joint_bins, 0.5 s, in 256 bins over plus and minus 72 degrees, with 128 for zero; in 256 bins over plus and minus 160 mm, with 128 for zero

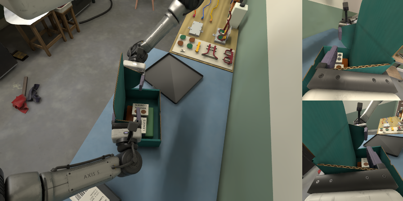R joints 16 30 -76 81 -52 72 -122, 162 -38 200, -65 76 0, 76 65 -3, 70. L joints 11 40 -112 95 -122 -58 -44, 88 69 201, 49 -87 0, -87 -48 3, 76. Torso joints 682. Base. Camera 358 -226 723, -26 46 -85, 80 59 8

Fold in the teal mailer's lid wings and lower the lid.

130 125 127 123 130 130 136 182 131 128 126 125 128 125 141 206 128 128 128 128
